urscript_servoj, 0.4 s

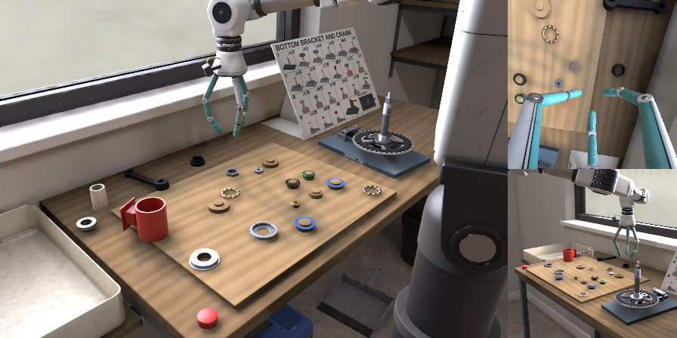R joints 54 66 -64 69 -100 78 -135, 523 -505 102, -1 1 -100, 72 -69 -1, 49, tips 0 -32 199, 27 15 200, -27 15 199. Torso joints 502. Base. Camera 76 456 532, 33 -82 -46, -93 -37 0
servoj([0.9415, 1.1515, -1.1148, 1.2067, -1.7516, 1.3701, -2.3589])
rq_move(183)
set_thumb([0.000, -0.032, 0.199])
set_index([0.027, 0.015, 0.200])
set_middle([-0.027, 0.015, 0.199])
set_torso([0.502])
set_base([0.000, 0.000, 0.0000])

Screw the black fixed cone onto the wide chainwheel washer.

servoj([0.9919, 0.9104, -1.1357, 0.9335, -1.8324, 1.3297, -2.4497])
set_thumb([0.000, -0.032, 0.200])
set_index([0.027, 0.016, 0.200])
set_middle([-0.027, 0.016, 0.199])
set_base([0.000, 0.000, 0.0002])
